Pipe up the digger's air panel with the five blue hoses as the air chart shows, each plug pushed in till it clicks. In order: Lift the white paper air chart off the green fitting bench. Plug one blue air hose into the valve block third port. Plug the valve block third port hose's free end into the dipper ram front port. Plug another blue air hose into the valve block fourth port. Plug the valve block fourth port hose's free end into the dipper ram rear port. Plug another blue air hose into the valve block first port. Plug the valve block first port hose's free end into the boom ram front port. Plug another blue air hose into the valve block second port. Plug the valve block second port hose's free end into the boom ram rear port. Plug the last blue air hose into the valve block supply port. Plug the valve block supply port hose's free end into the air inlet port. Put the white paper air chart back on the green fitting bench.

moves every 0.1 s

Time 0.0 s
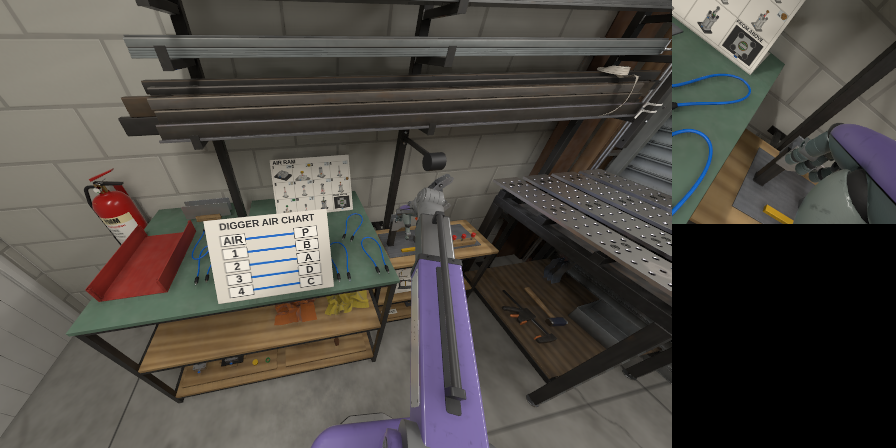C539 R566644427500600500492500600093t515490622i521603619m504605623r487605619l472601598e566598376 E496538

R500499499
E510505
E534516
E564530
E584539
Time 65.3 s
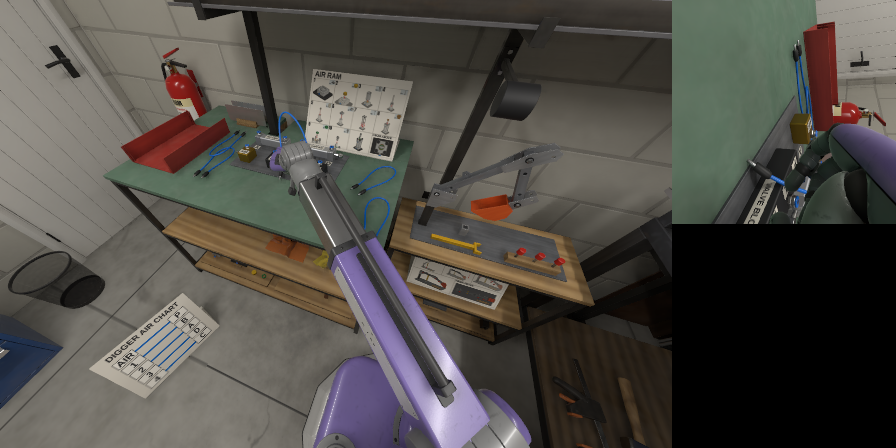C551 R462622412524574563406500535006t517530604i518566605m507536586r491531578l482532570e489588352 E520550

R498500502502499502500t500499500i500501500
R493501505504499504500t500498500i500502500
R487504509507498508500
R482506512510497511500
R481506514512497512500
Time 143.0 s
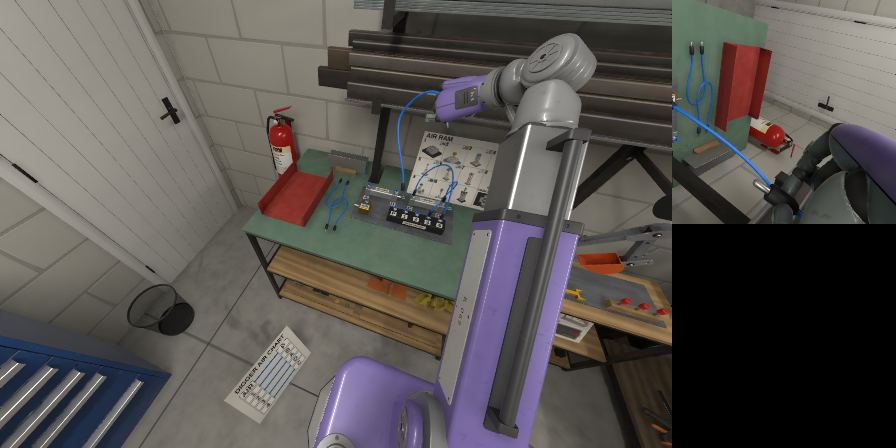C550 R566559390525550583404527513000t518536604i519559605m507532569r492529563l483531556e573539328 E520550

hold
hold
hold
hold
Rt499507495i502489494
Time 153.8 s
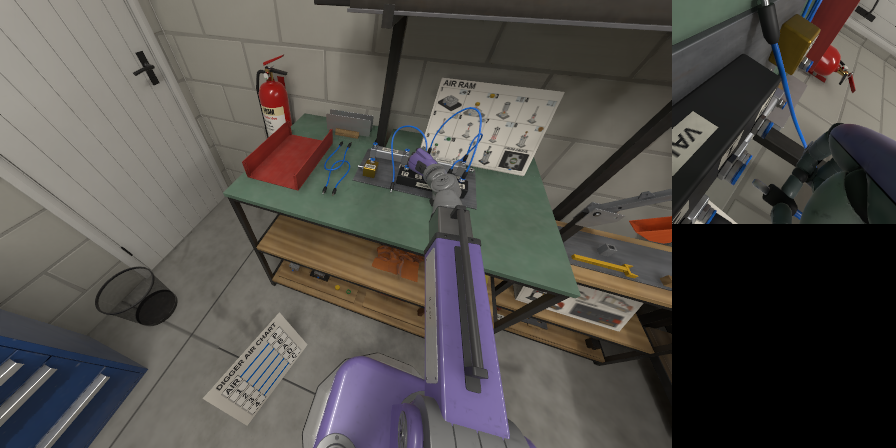C550 R582619426553516583416500554000t518537604i519557604m507532569r492529563l483531556e573610345 E520550

R501499499t501508492i502492496
hold
hold
Rt500508493l500500501
hold
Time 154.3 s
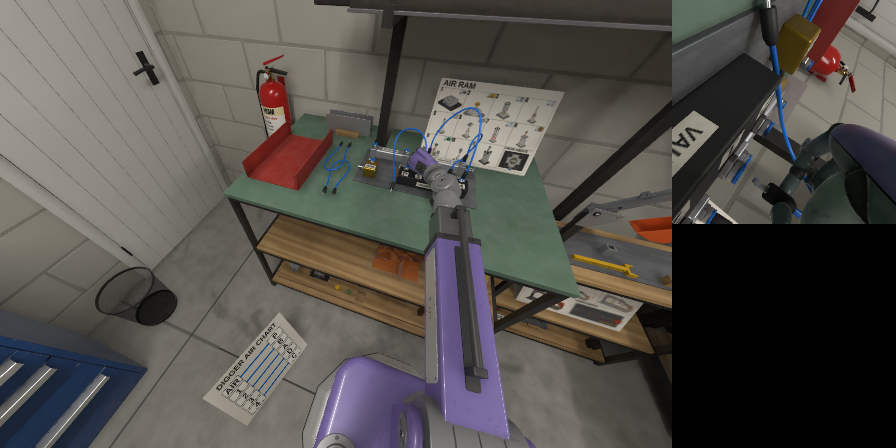C550 R582619426553516583416500554000t519537604i521559605m507532569r492529563l483531555e573610345 E520550

hold
hold
hold
hold
hold
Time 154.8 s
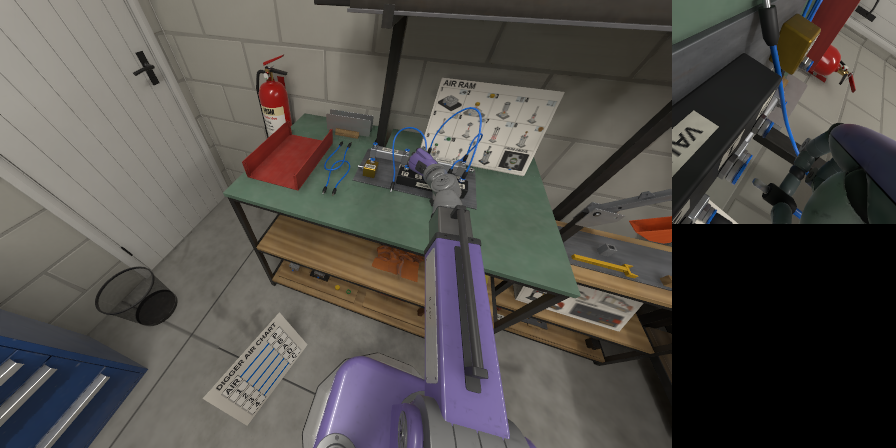C550 R582619426553516583416500554000t519537604i521559605m507532569r492529563l483531556e573610345 E520550

hold
hold
hold
R501502499502500500500
R502505499504500500500
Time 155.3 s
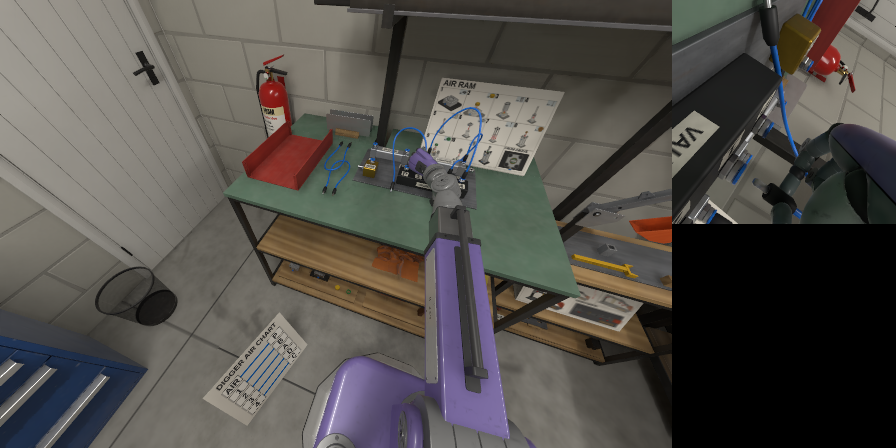C550 R582619426553515583416499554000t519537604i521559605m507532569r492529563l483531556e573611345 E520550

R502506498
R501505498501501501500
R500505499
R500504500501500500500
Rt501509493i500489494l501500501
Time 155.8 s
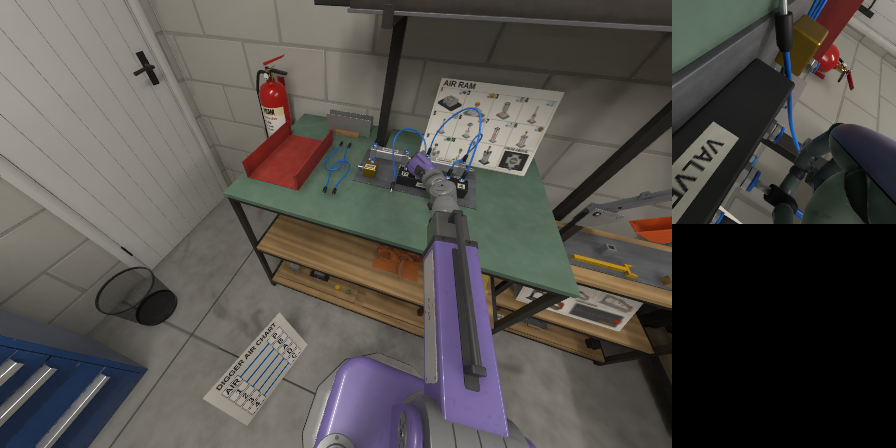C550 R582622426554513583416497555000t517537604i520559605m507532569r492529563l483531556e573614345 E520550

R501502499t503511492i501487492
Rt503513490i503485490
Rt504515489i504484489
Rt503517487i504482488
Rt504518485i505481486
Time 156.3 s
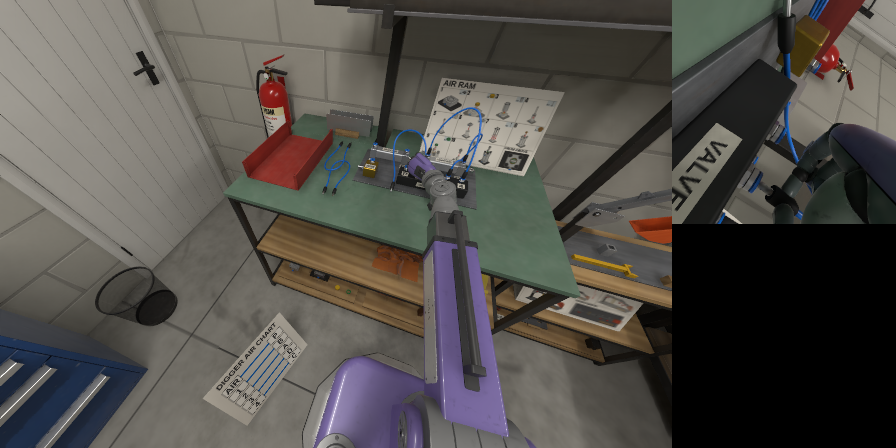C550 R582623426554512583416497555000t517537604i519558604m507532569r492529563l483531556e573615345 E520550

hold
Ri504481487
hold
hold
hold
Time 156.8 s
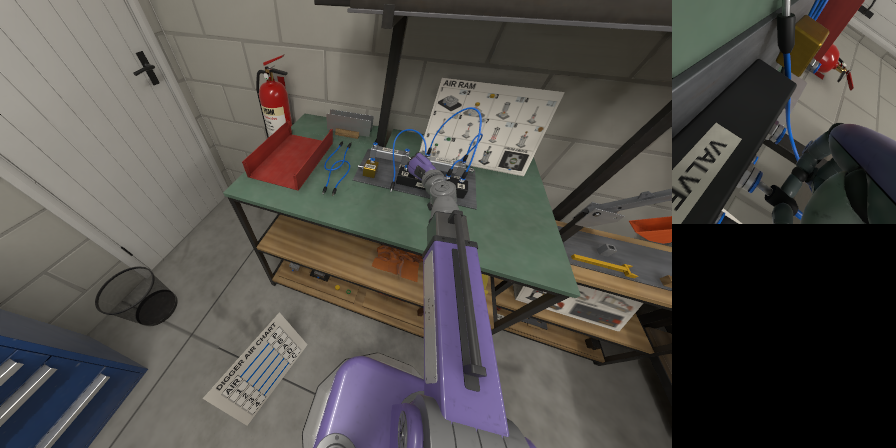C550 R582622426554513583416497555000t517537604i519558604m507532569r492529563l483531556e573614345 E520550

hold
hold
R500503497498500501500
R499505495497500502500
R500506496
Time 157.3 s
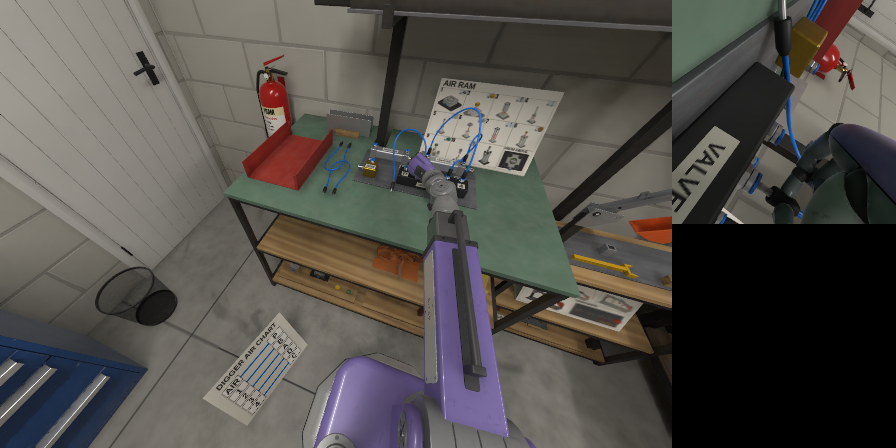C550 R582623425554515583416497555000t517537604i519558604m507532569r492529563l483531556e573614345 E520550

R501508498499499500500
R501508499
R501506499
R501506500
R501506500
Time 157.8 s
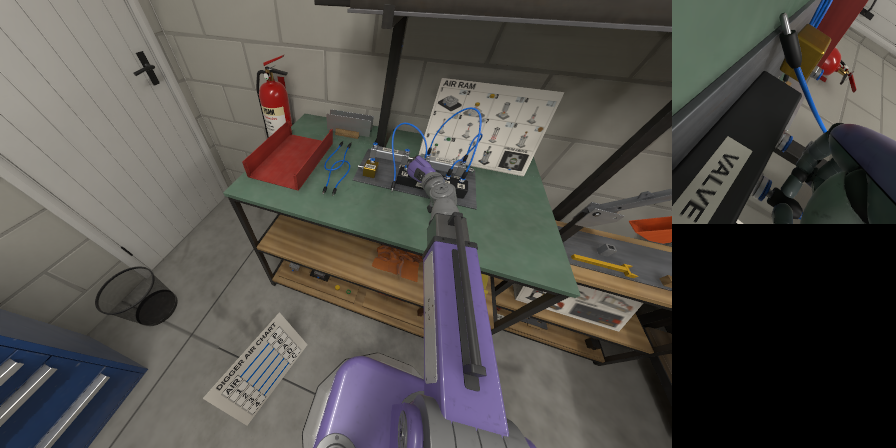C550 R582625425553516583416497554000t517537605i519558604m507532569r492529563l483531556e573616344 E520550

R501507500t504519483i504483488
R501506500
R501504500
hold
R500500500
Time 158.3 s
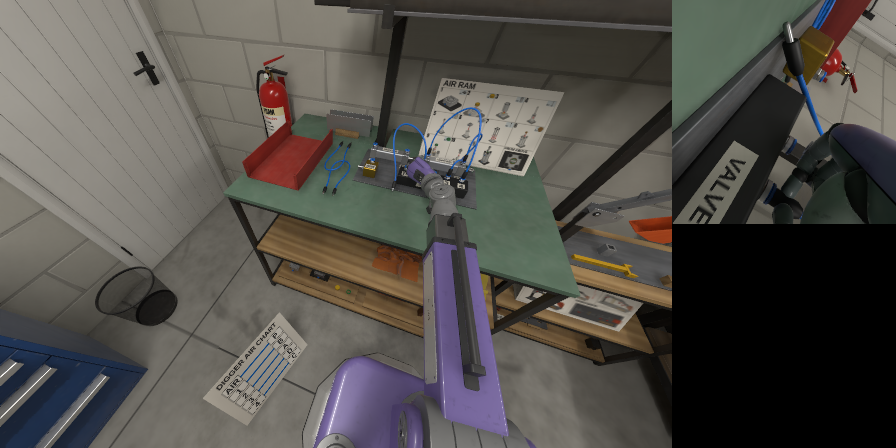C550 R582627425553516583416497554000t517537605i519558604m507532569r492529563l483531556e573616344 E520550

R500497500
R500496500
R500495500
hold
hold
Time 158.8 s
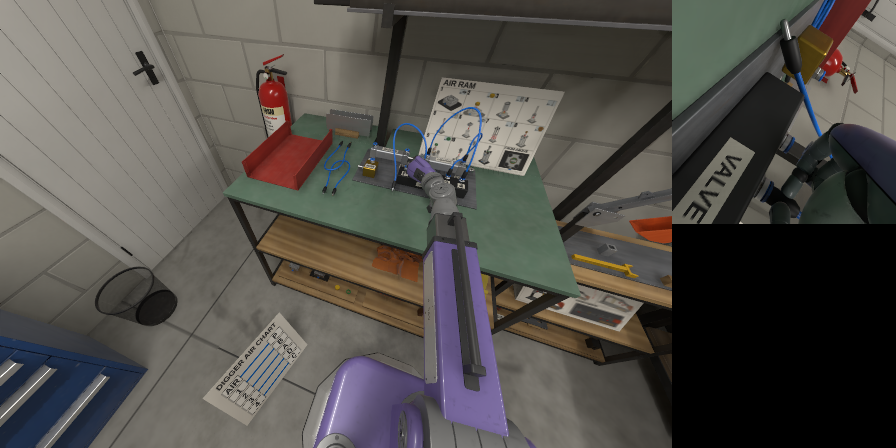C550 R583622425553516583416498554000t520537605i519557604m507532569r492529563l483531556e575612344 E520550

hold
hold
R500499499500500500500
hold
R500498499
hold
R500499499500500500500
hold
hold
Rt501519482i504483489
R500499499500500500500
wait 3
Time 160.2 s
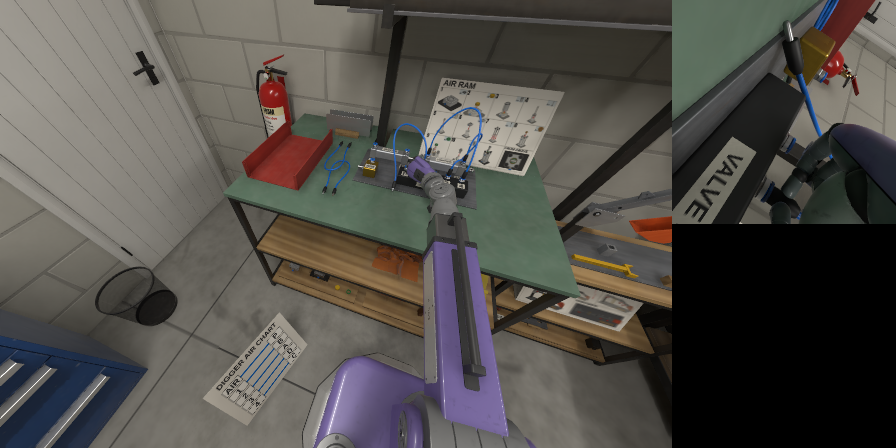C550 R582626425553515583416499554000t519537605i519558604m507532569r492529563l483531556e573616344 E520550

Rt501517486i503486492
Rt500507495i501494497r500500499
Rt500499500i500501500r500500499l501500500
Rr499500500l499500500
Rt500499500i500501500r499500500l499500500
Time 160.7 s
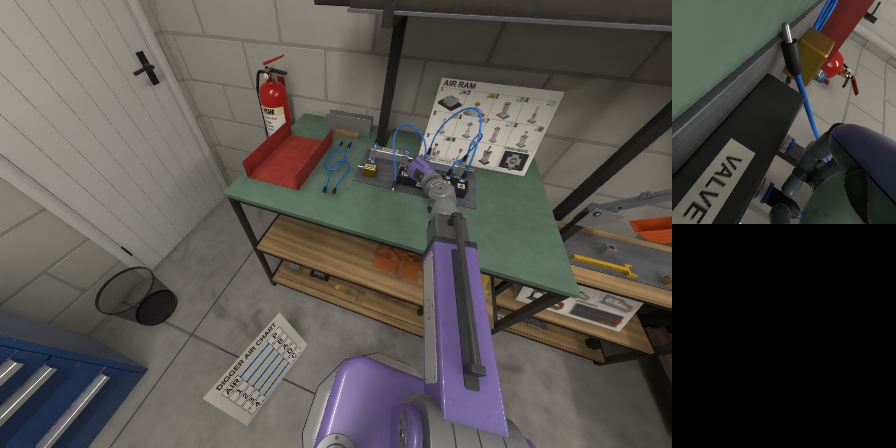C550 R581626425553515583416499554000t519536605i519559604m507532569r492529563l483531556e573615344 E520550

Rt501499500r500500499l500500501
Rt500497500i499502501r501500500l501500500
Rt499493499i499506501m500500503r500500503l501500502
Rt499493500i499508500m500502510r500501506l501499506
Rt499497499i499505500m500501508l500500510
R501499499i500501500m500500508r499502509l500500506
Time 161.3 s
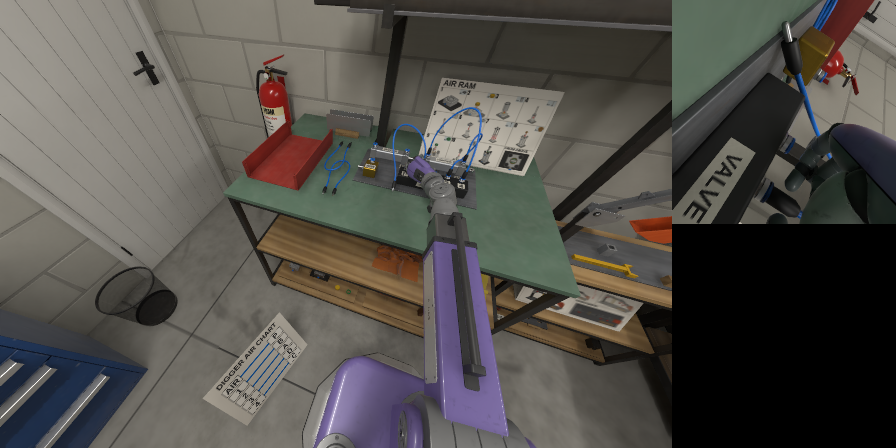C550 R582626425553516583416499554007t518528605i518567605m507533577r492529569l483530561e573615344 E520550

Rm500502508l500502508
Rr499501506l500502506
Rm500503505r500501503l500502505
hold
hold
Rm499501501
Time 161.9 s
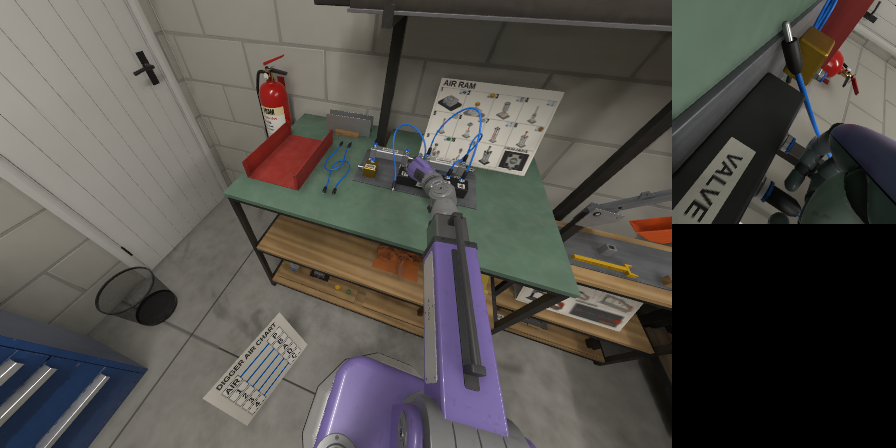C550 R582626425553516583416499554007t518529604i518566605m507536586r491532578l482532570e573615344 E520550

R498497497500500501500l500500501
R496494494500500502500
R493492490
R489490485499499502500
R484485480495495504500
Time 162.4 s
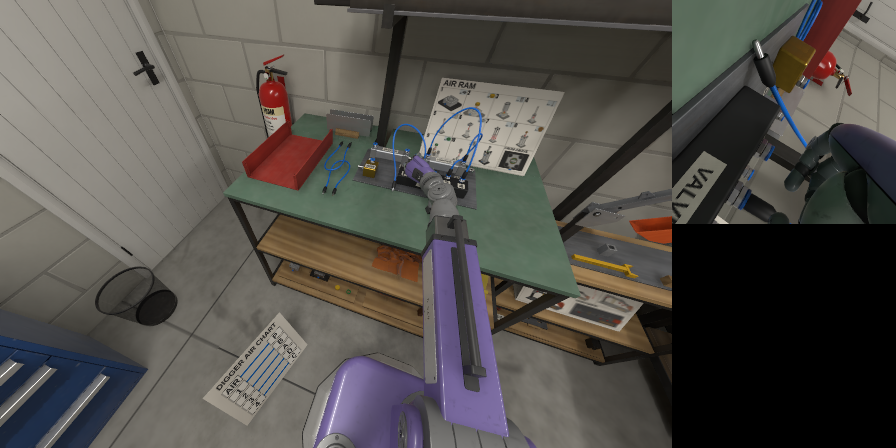C550 R577622420551519584415497553007t518529604i518566605m506536586r491532578l482532570e571613340 E520550

R481481477489490507500
R481484472480488510500
R484490466473488512500
R490499462471491512500
R495507461471494510500
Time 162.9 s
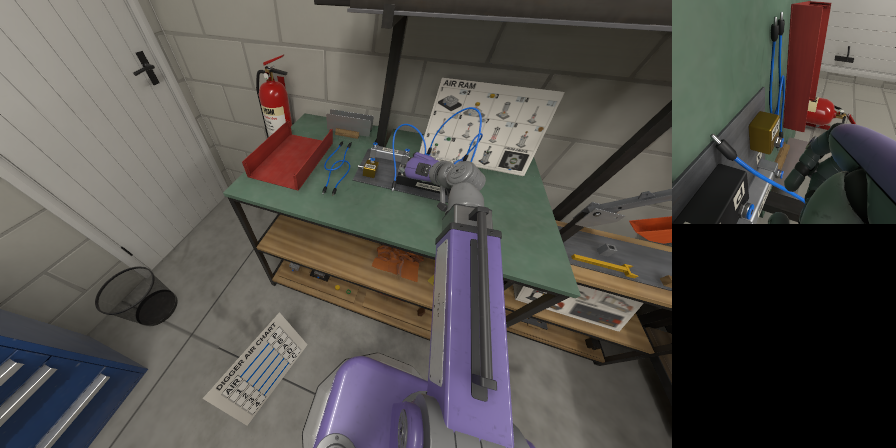C550 R568619402529560575407498537007t518529604i518566605m506537586r491532578l482532570e573594333 E520550

R499510470478497507500
R501507481486499504500
R501504489492500502500
hold
hold
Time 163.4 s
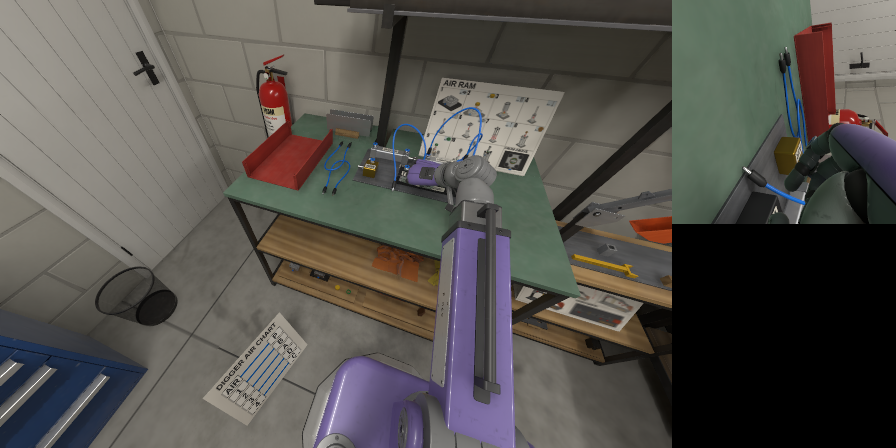C550 R567623394525574563407500536007t518529604i518566605m506537586r491532578l482532570e575590332 E520550

hold
hold
R499500504498498503500t500499500i500501500
R496501510497495505500
R493502519494492509500
R491503527492489513500
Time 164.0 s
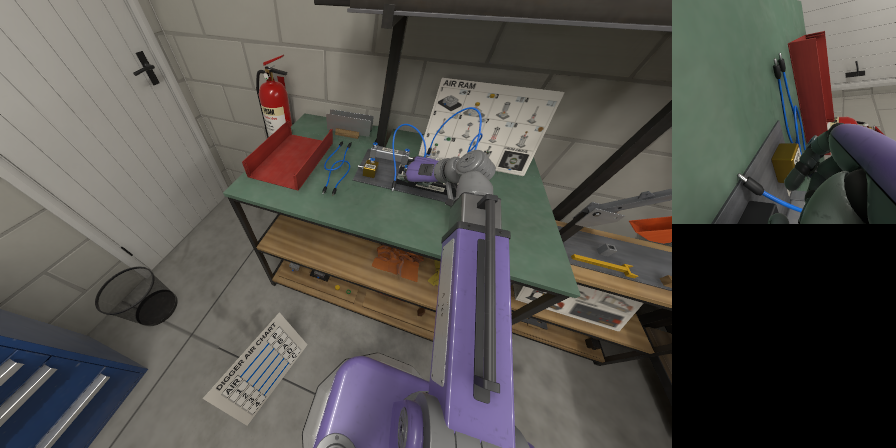C550 R565624399515579560405495530008t518529604i518567605m506537587r491532578l482532570e579590340 E520550

R490503532491487515500
R491502530492487514500
R493501523494490511500
R496500514496494508500
R498500506498497504500
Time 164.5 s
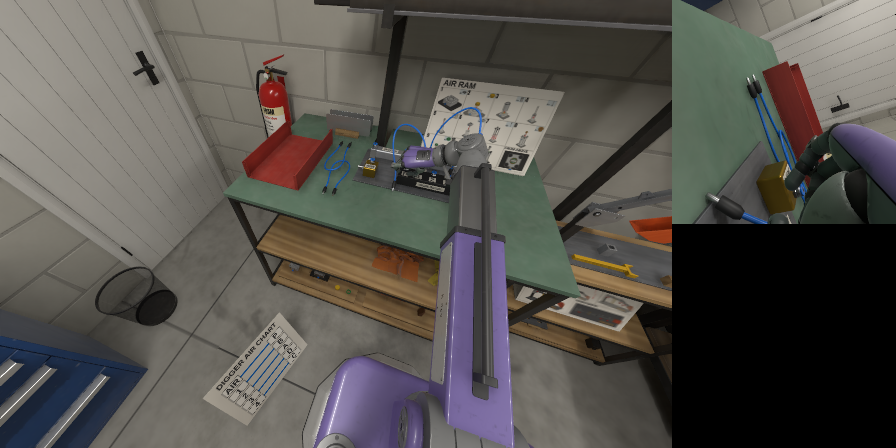C550 R562622413486586549404477513009t518528604i518567605m506537587r491532578l482532570e589588364 E520550

R500499501
hold
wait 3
R500499499
hold
hold
